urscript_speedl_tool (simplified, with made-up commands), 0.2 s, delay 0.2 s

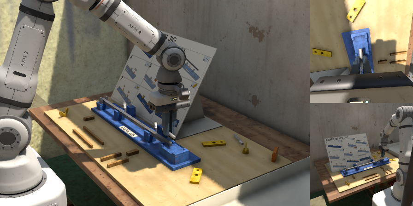R 39 536 1135, -1 100 0, -88 -1 -47, 8. Base. Camera 632, 0 37 93, 100 0 0

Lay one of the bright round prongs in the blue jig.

speedl(in_tool([0.014, -0.001, 0.016, 0.00, 0.00, -0.02]), a=5)
rq_move(255)
set_base([0.000, 0.000, 0.00])
